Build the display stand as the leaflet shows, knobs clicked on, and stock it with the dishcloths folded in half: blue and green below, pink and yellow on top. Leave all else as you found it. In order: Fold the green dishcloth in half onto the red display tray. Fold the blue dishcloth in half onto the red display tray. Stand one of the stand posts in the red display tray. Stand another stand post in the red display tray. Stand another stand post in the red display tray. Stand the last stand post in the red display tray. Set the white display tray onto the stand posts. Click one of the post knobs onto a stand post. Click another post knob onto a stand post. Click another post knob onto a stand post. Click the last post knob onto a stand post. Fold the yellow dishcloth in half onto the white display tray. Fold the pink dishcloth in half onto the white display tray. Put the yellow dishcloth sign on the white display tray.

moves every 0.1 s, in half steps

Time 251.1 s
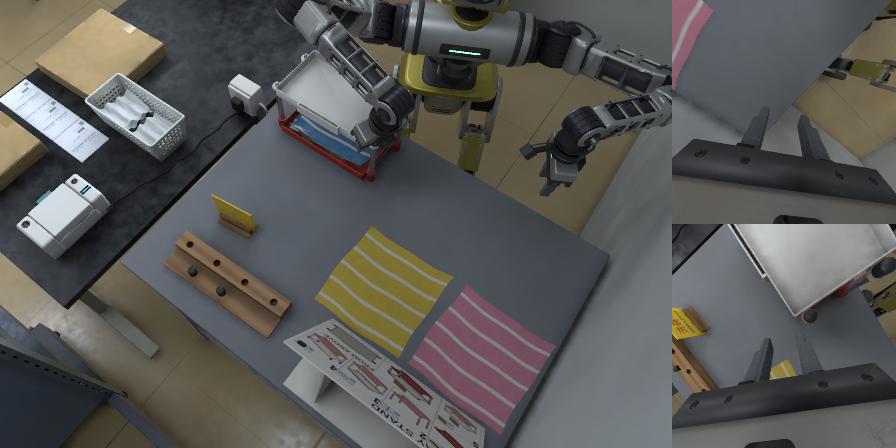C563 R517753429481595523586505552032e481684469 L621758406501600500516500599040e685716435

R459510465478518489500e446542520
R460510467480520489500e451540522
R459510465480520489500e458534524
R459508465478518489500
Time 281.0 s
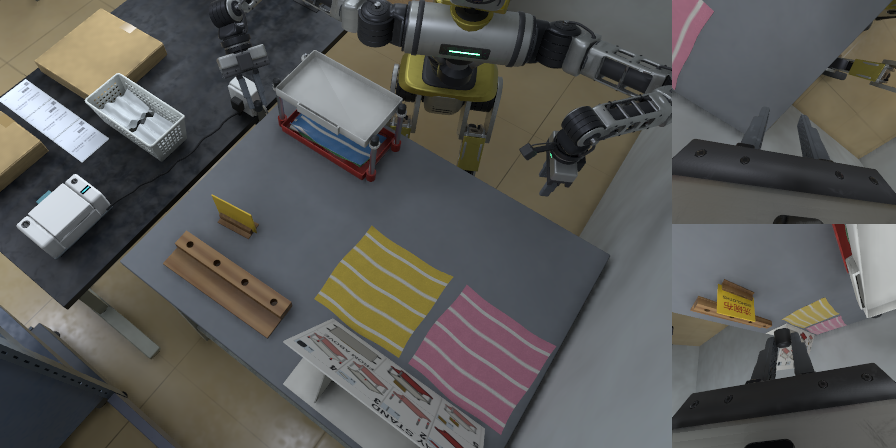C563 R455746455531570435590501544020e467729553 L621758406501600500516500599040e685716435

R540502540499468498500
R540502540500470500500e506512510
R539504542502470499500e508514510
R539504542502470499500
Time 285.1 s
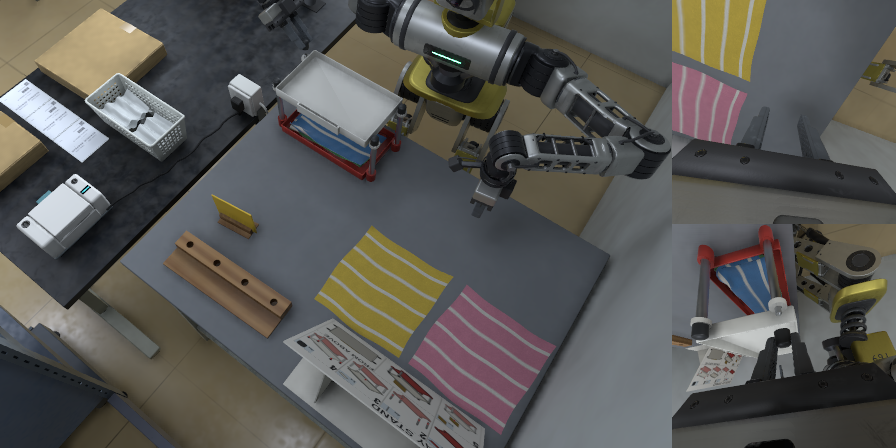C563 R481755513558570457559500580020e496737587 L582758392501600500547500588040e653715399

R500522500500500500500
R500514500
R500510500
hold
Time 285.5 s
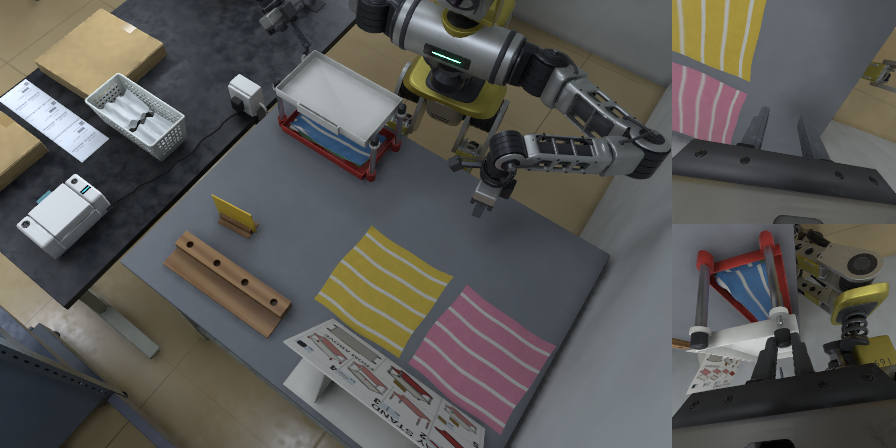C563 R481758513558570457559500581020e497737587 L582758392501600500547500588040e653715399

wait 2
R500500500
R500504500
R500506500
R500506500
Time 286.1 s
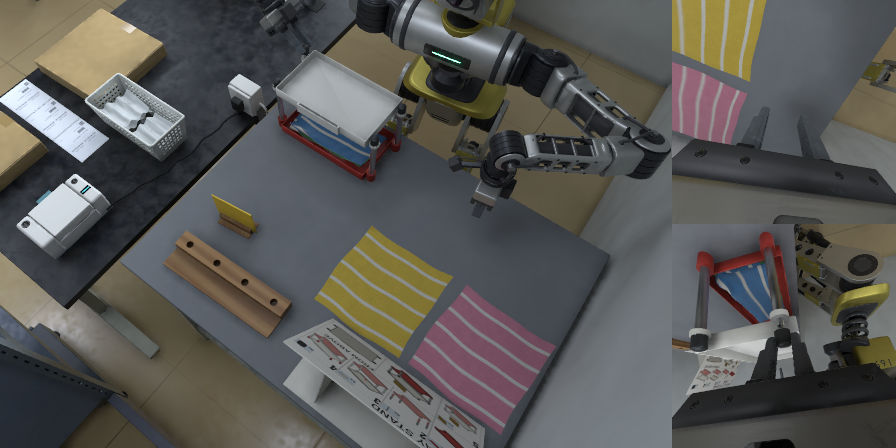C563 R481759513558570457559500581020e498737587 L582758392501600500547500588040e653715399

R500506500
R500506500
R500506500
R500504500
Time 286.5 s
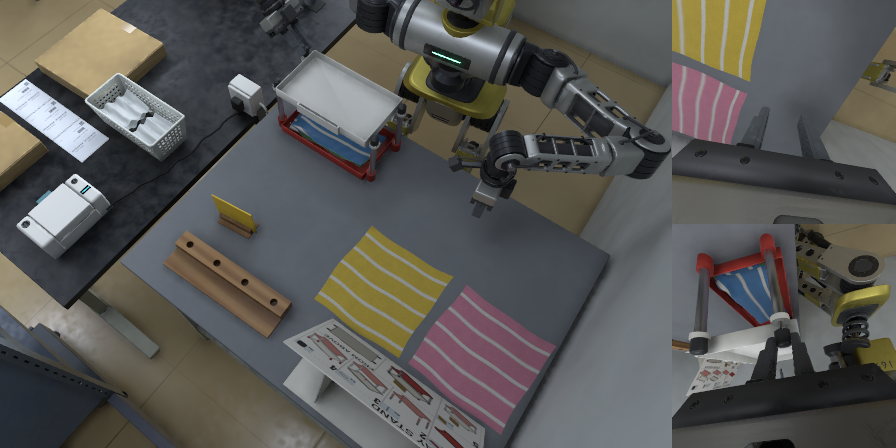C563 R481760513558569457559500581020e498737587 L582758392501600500547500588040e653715399

R500504500
R500504500
R500504500
R500504500
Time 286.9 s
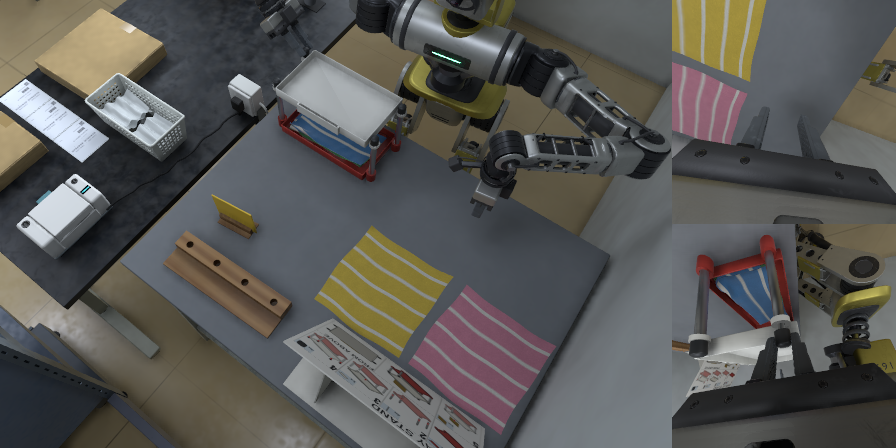C563 R481761513558570457559500580020e498737587 L582758392501600500547500588040e653715399

R500504500
R500504500
R500506500
R500506500
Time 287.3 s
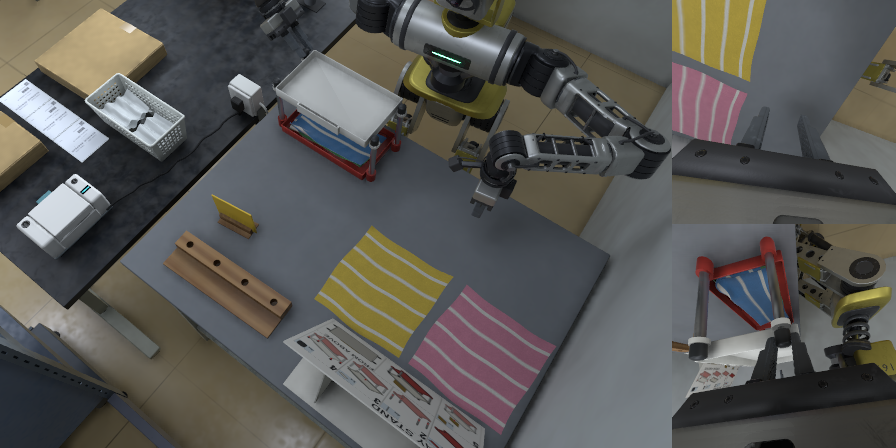C563 R481762513558570457559500581020e498738587 L582758392501600500547500588040e653715399

R500504500
R500504500
R500504500
R500504500
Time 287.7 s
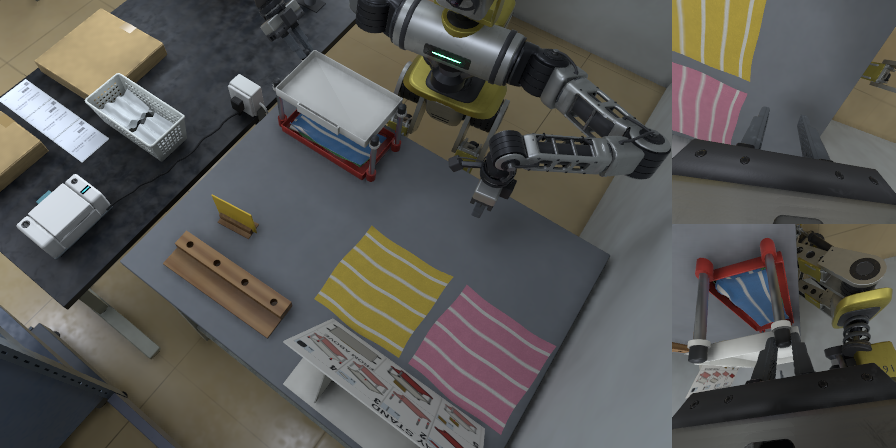C563 R481763513558569457559500581020e498738587 L582758392501600500547500588040e653715399

R500504500
R500506500
R498508501
R500500500500500500500
R500500500
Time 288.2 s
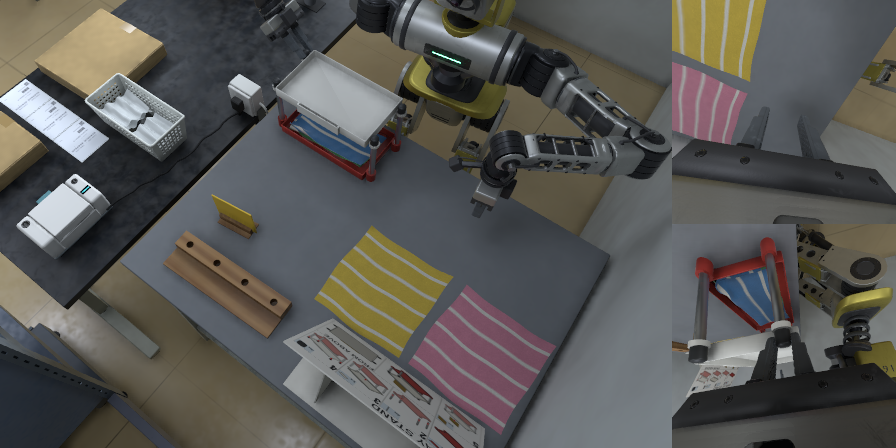C563 R481763513558569457559501580020e498738588 L582758392501600500547500588040e653715399

hold
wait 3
R500502500
R500506500
R500510500
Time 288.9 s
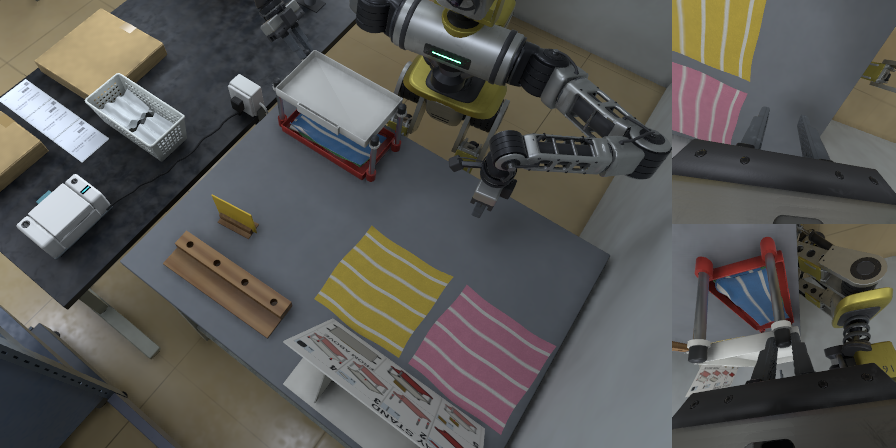C563 R481763513558569457559501581020e498738588 L582758392500600500547500588040e653715399

R498512501
R498514501503500501500
R500514500
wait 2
R500516500
hold
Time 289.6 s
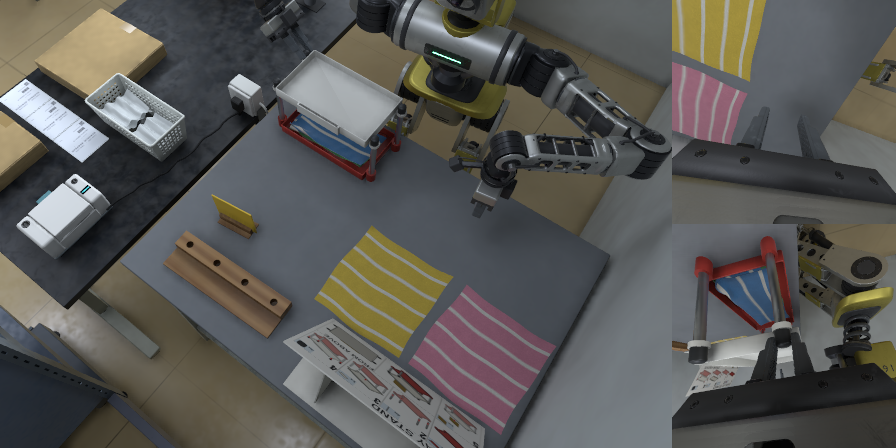C563 R481764513559568456559501580020e498738587 L583758392500600500547500588040e653715399

hold
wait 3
R498502501503500501500
R499504503
R503500501
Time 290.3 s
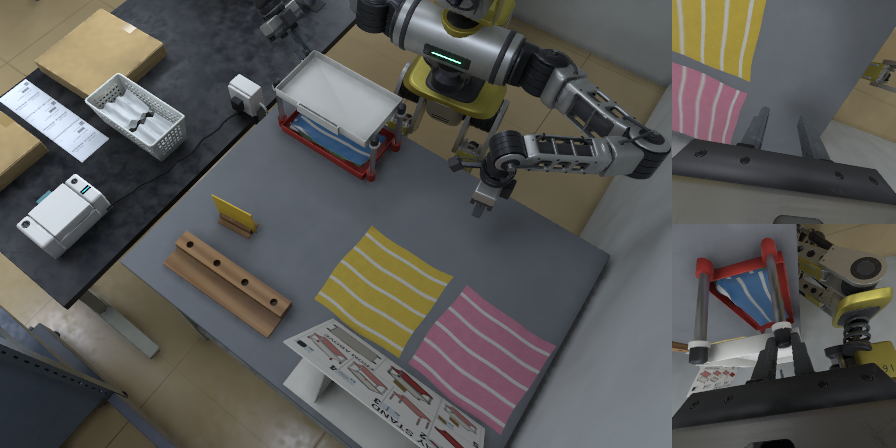C563 R481764513558569457559500580020e498738587 L582758392501600500547500588040e653715399

R503496501
hold
R500496500
hold
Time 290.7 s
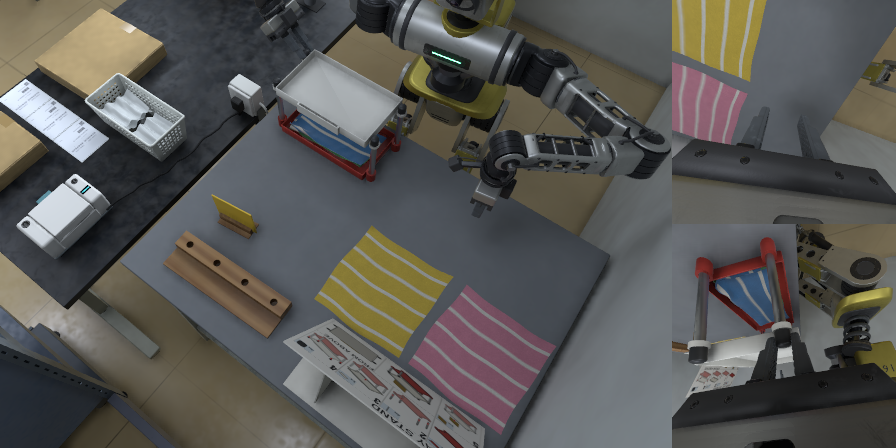C563 R481763513558569457559500580020e499737588 L582758392501600500547500588040e653715399

hold
hold
R500500500
R500502500500500500512
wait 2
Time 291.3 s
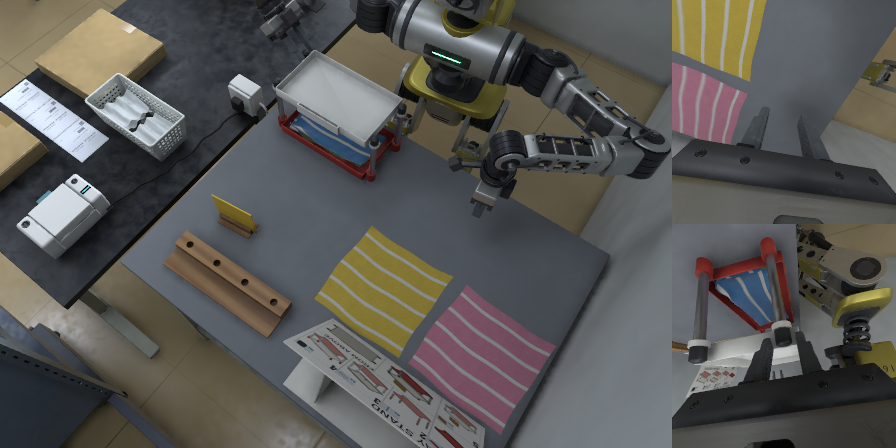C563 R481763513558569457559500581032e498737588 L582758392501600500547500588040e653715399

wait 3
R497496503
R493488505
R489476505
R487462505500500500503 L499500498
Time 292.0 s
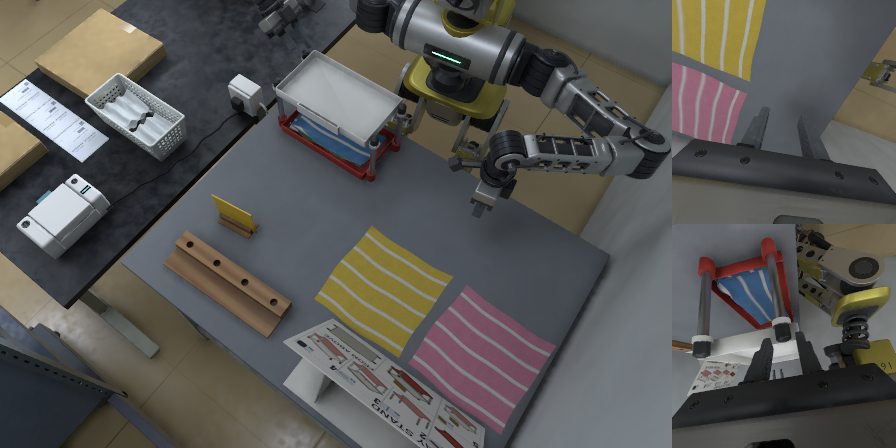C563 R479760514558569457559500581032e498737587 L582758392501600500547500588040e653715399

R484448504 L497500497
R484438498500498500504 L495500493
R488438488 L494502490
R496442474503500501500 L491502489
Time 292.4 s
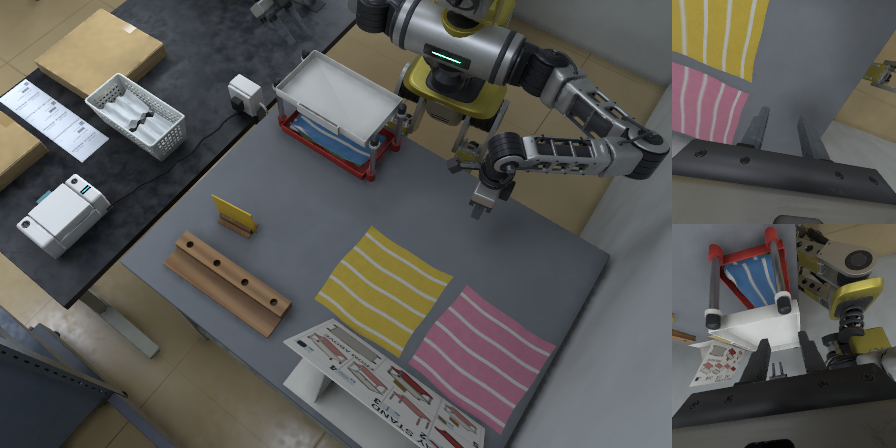C563 R476748513558569457559501581039e492734585 L581758390501600500547500588040e652715398

R504458457507502506500 L489504485500502500500
R510478442510502513500 L487506479500506500500
R518494428511500517500e447490466 L486508476500506500500
R522502422514500518500e438490454 L484508476500506500500
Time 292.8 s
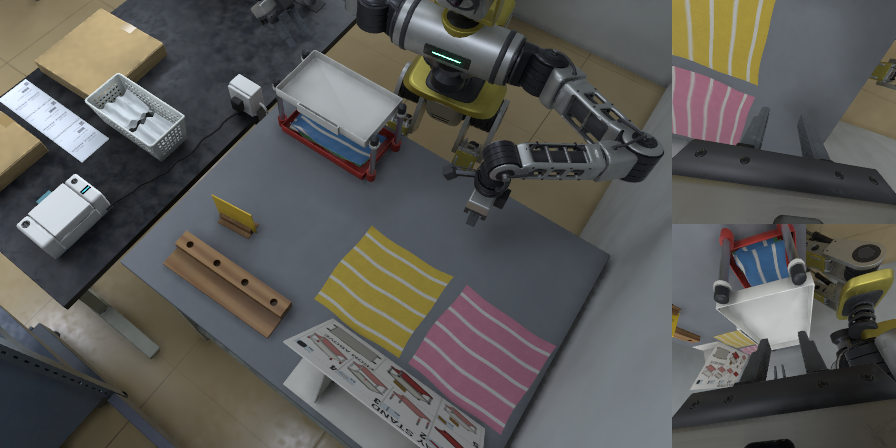C563 R478742503552576461559500580039e481730579 L579759387501600500549500587040e649716397

R521506420514502518500e433488443 L484508476500506500500
R521508420512502519500 L486508476498506501500
R523506419512502519500 L486508476498508501500
R524506421514502518500 L486508476500506500500
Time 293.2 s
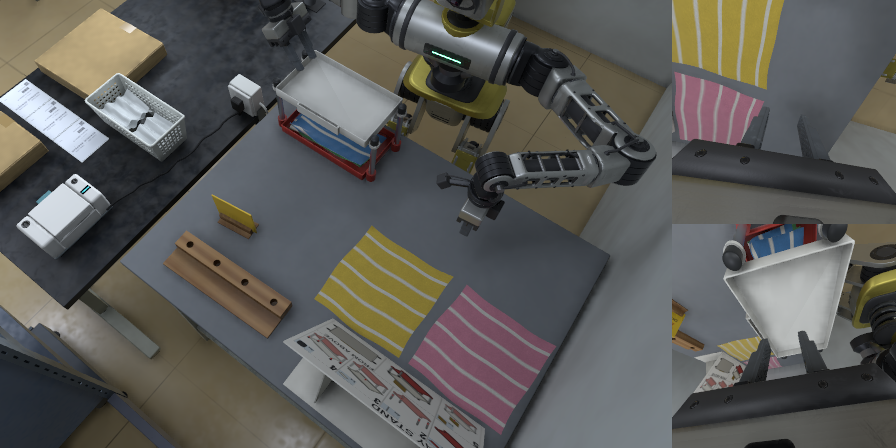C563 R483743483539587471560500580039e465727563 L575761381501600500554500584040e645716395

R523506419514502518500 L483508475500506500500
R521506420511502517500 L484508476501506502500
R521506420511502517500 L484508476501506502500
R524504421512500519500 L484508476500506500500
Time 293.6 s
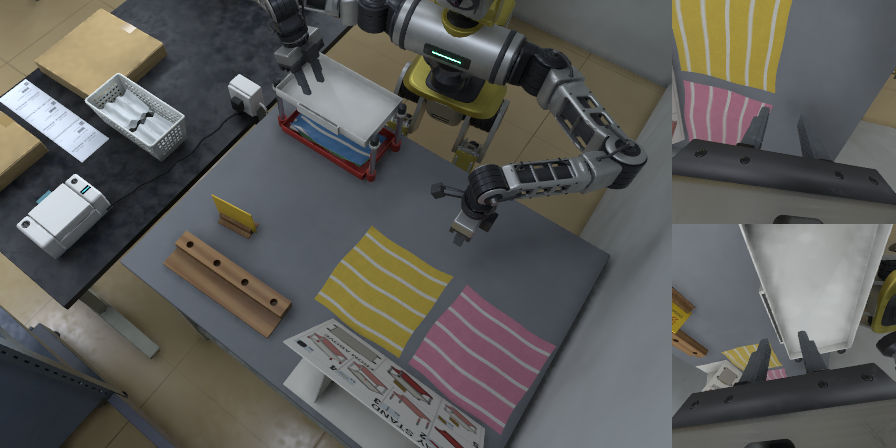C563 R488744465526594480561499579039e452728535 L571762375500600500558500582040e640717394

R524506421514500518500 L486510476500506500500
R524510421513502516500e501484376 L486510476498506501500
R524518421510502513500e510472403 L484512476498504501500
R524522423505500511500e514478418 L483514479500502500500e479500496
